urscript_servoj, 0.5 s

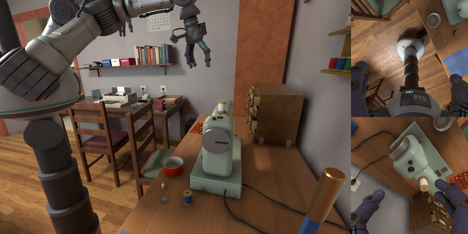R joints 130 -21 -67 78 -117 82 43, 407 -278 1205, 26 -2 -96, 5 100 -1, 53, tips 0 -33 97, 8 32 97, -8 32 97. L joints 154 -15 14 38 7 -112 112, 324 40 1332, 0 0 -100, 0 -100 0, 83, tips 0 50 96, 8 -49 97, -8 -49 97. Torso joints 420. Camera 64 -642 1213, 54 78 -32, 81 -58 -5
servoj([2.2749, -0.3697, -1.1691, 1.3536, -2.0364, 1.4318, 0.7510]) # right
rq_move(91) # right
set_thumb([0.000, -0.033, 0.097]) # right
set_index([0.008, 0.032, 0.097]) # right
set_middle([-0.008, 0.032, 0.097]) # right
servoj([2.6844, -0.2606, 0.2450, 0.6711, 0.1265, -1.9583, 1.9557]) # left
rq_move(0) # left
set_thumb([0.000, 0.050, 0.096]) # left
set_index([0.008, -0.049, 0.097]) # left
set_middle([-0.008, -0.049, 0.097]) # left
set_torso([0.420])

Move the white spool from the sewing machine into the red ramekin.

servoj([2.1879, -0.2873, -0.7948, 1.1983, -2.0870, 0.9432, 0.9795]) # right
rq_move(146) # right
set_thumb([0.000, -0.020, 0.095]) # right
set_index([0.008, 0.020, 0.096]) # right
set_middle([-0.008, 0.020, 0.096]) # right
servoj([2.6883, -0.2598, 0.2456, 0.6812, 0.1269, -1.9522, 1.9547]) # left
